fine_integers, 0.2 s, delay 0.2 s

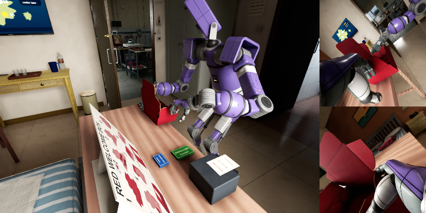R 514 -89 807, 0 97 -22, 100 0 1, 96, tips 16 -23 117, 21 112 121, 5 110 124, -12 110 121. L 494 195 846, 21 -30 -93, -17 93 -34, 46, tips 15 -17 124, 23 -77 125, 6 -77 126, -10 -41 66. Base. Camera 906 816 1254, -41 -81 -43, -89 46 -2
51369,-8909,80718,-13715,-13780,-10984,9600,1627,-2341,11720,2142,11228,12119,460,11000,12381,-1241,10973,12078,49351,19512,84574,-2993,29033,-4912,4565,1511,-1678,12435,2342,-7744,12531,598,-7742,12553,-981,-4072,6609,0,0,0

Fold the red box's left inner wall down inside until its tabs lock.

51369,-8849,80658,-13716,-13773,-10924,9600,1227,-1712,11872,2139,10417,12355,391,10404,12409,-1246,10010,12362,49515,15279,86259,-2997,29027,-4949,4654,1519,-1680,12463,2339,-7755,12529,596,-7719,12534,-981,-4089,6619,3,-5,1
